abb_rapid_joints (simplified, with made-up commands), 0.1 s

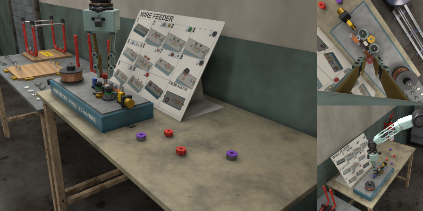R joints -26 51 77 0 52 -17, 862 416 967, 0 1 -100, -69 72 0, 28. Torso joints 157. Base. Camera 309 -644 1308, 57 73 -38, 79 -61 1
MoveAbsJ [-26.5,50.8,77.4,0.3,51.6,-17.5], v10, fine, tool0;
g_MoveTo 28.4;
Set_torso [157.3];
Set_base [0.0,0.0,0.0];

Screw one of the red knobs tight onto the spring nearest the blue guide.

MoveAbsJ [-26.6,51.0,77.0,0.0,52.2,3.3], v20, fine, tool0;
g_MoveTo 0.0;
